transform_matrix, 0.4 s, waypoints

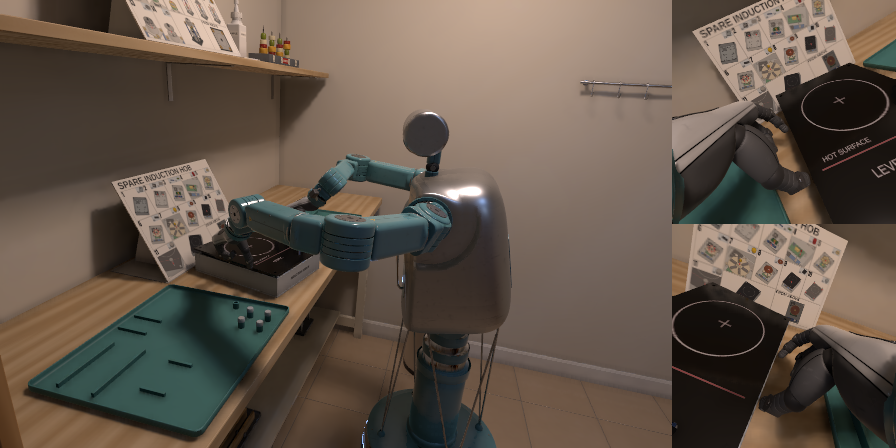R 528 66 79, 8 33 -94, 96 -28 -2, 39, tips 15 5 124, 25 84 125, 5 34 76. L 572 315 83, -5 -34 -94, -99 13 1, 42, tips 17 -4 123, 24 -88 124, 6 -35 76. Base. Camera 57 1163 529, 26 -91 -32, -95 -30 6
right matrix: 0.271 0.959 0.081 0.528 0.901 -0.283 0.330 0.066 0.340 -0.016 -0.940 0.079; gripper: 0.039; thumb: 0.015 0.005 0.124; index: 0.025 0.084 0.125; middle: 0.005 0.034 0.076
left matrix: -0.116 -0.992 -0.048 0.572 -0.932 0.126 -0.341 0.315 0.345 0.005 -0.939 0.083; gripper: 0.042; thumb: 0.017 -0.004 0.123; index: 0.024 -0.088 0.124; middle: 0.006 -0.035 0.076
base: 0.000 0.000 0.000

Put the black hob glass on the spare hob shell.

right matrix: 0.275 0.958 0.080 0.528 0.900 -0.286 0.331 0.067 0.340 -0.019 -0.940 0.070; gripper: 0.040
left matrix: -0.108 -0.993 -0.049 0.572 -0.932 0.118 -0.342 0.314 0.345 0.009 -0.939 0.074; thumb: 0.016 -0.004 0.123; index: 0.023 -0.089 0.124; middle: 0.005 -0.034 0.077
